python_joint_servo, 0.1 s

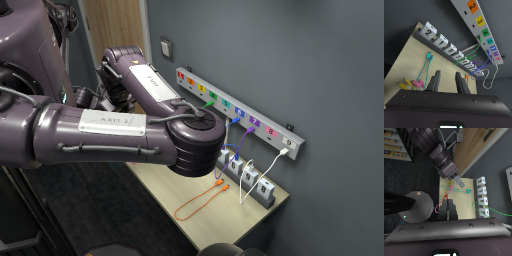R joints 80 14 -88 126 -63 -17 73, 245 141 286, -4 53 -85, 85 46 25, 2. L joints 10 80 -109 131 74 -16 -88, 282 274 158, 85 -9 -52, 34 -66 67, 36. Torso joints 946. Base. Camera 280 -587 796, 20 75 -63, 97 -26 0
right.servo_j([1.389, 0.238, -1.543, 2.201, -1.103, -0.303, 1.268])
right.gripper.move(0.002)
left.servo_j([0.183, 1.394, -1.910, 2.285, 1.287, -0.281, -1.534])
left.gripper.move(0.036)
torso.move(0.946)
base.move(0.000, 0.000, 0.000)

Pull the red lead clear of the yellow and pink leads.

right.gripper.move(0.000)
